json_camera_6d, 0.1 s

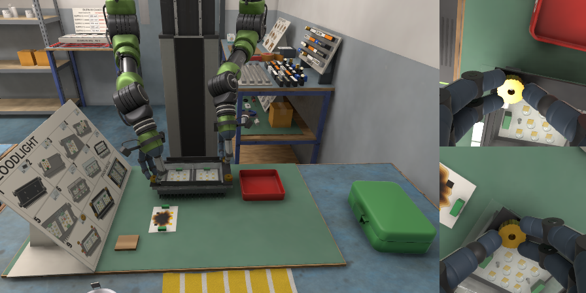R -195 87 846, -1 86 52, -69 -38 61, 14, tips 0 -18 145, 12 15 146, -12 11 145. L 22 35 941, 0 86 50, 17 50 -85, 15, tips 0 17 145, 12 -15 146, -12 -15 146. Base. Camera 1347, 1 -87 -50
{"right": {"position": [-0.195, 0.087, 0.846], "rotation": [-0.722, 0.352, -0.596, -0.692, -0.380, 0.613], "gripper": 0.014, "thumb": [0.000, -0.018, 0.145], "index": [0.012, 0.015, 0.146], "middle": [-0.012, 0.011, 0.145]}, "left": {"position": [0.022, 0.035, 0.941], "rotation": [0.986, -0.083, 0.146, 0.167, 0.497, -0.851], "gripper": 0.015, "thumb": [0.000, 0.017, 0.145], "index": [0.012, -0.015, 0.146], "middle": [-0.012, -0.015, 0.146]}, "base": [0.000, 0.000, 0.000]}

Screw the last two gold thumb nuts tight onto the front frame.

{"right": {"position": [-0.197, 0.089, 0.845], "rotation": [-0.846, 0.258, -0.466, -0.533, -0.432, 0.727], "gripper": 0.000, "thumb": [0.000, -0.004, 0.139], "index": [0.012, 0.005, 0.142], "middle": [-0.012, 0.006, 0.143]}, "left": {"position": [0.023, 0.035, 0.941], "rotation": [0.999, 0.025, -0.023, -0.033, 0.496, -0.868], "gripper": 0.000, "thumb": [0.000, 0.002, 0.139], "index": [0.012, -0.003, 0.142], "middle": [-0.012, -0.004, 0.142]}, "base": [0.000, 0.000, 0.000]}
